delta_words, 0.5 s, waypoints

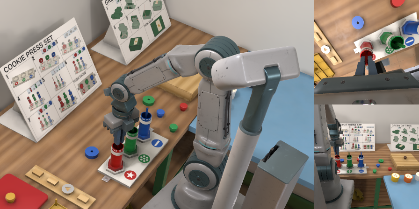R 38 1218 1212, 0 100 0, 76 0 65, 7. Base. Camera 1367, 9 65 75, 99 -13 0

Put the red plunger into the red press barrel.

R right 1 down 11 tipaway 0 open 15 B500500500
